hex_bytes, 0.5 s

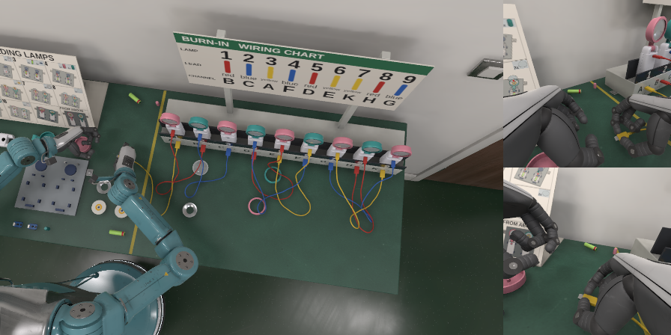R -447 1333 372, -49 84 25, 37 -6 93, 1, tips 18 34 107, 19 57 108, 6 45 63. L -506 1278 387, 60 78 -20, -32 0 -95, 12, tips 17 -28 106, 17 -66 108, 6 -44 74. Base. Camera 1357, 1 97 24, 100 -1 0

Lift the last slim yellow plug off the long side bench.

75F7D58F38127FE7D4FFF7FE7E68077F581D8138007F1830800800800800800800E19800800800800800800800800800800800800
